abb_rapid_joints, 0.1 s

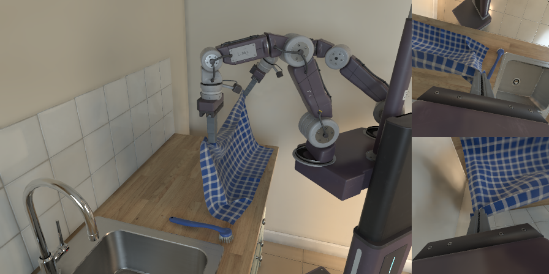R joints -31 43 50 2 55 -14, 576 137 317, 43 29 -85, -69 72 -10, 2. L joints 68 16 86 0 78 -24, 194 526 315, -1 -1 -100, -70 71 0, 3. Torso joints 776. Camera -604 945 744, 81 -40 -43, -45 -89 -1
T_ROB_R: MoveAbsJ [-31.4,42.6,50.4,1.9,55.5,-14.4], vmax, fine, tool0;
T_ROB_R: g_MoveTo 1.7;
T_ROB_L: MoveAbsJ [68.5,16.4,85.8,-0.1,78.5,-23.8], vmax, fine, tool0;
T_ROB_L: g_MoveTo 2.6;
Set_torso [775.9];

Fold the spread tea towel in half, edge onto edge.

T_ROB_R: MoveAbsJ [-32.0,47.9,52.1,2.5,44.7,-14.2], vmax, fine, tool0;
T_ROB_R: g_MoveTo 1.2;
T_ROB_L: MoveAbsJ [66.8,23.3,84.7,0.1,72.1,-22.2], vmax, fine, tool0;
T_ROB_L: g_MoveTo 4.0;
